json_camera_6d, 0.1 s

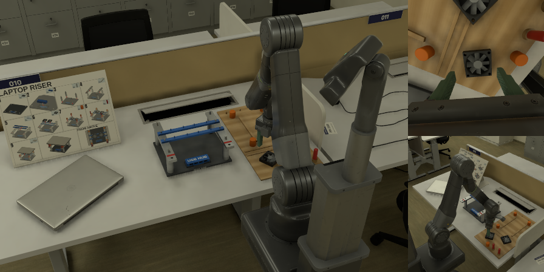R 247 43 1816, 2 80 60, 77 38 -52, 75. Base. Camera 1213, -2 -79 -61
{"arm": {"position": [0.247, 0.043, 1.816], "rotation": [0.638, -0.474, 0.607, 0.770, 0.376, -0.515], "gripper": 0.075}, "base": [0.000, 0.000, 0.000]}

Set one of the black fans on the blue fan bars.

{"arm": {"position": [0.253, 0.049, 1.819], "rotation": [0.638, -0.476, 0.605, 0.770, 0.376, -0.516], "gripper": 0.075}, "base": [0.000, 0.000, 0.000]}
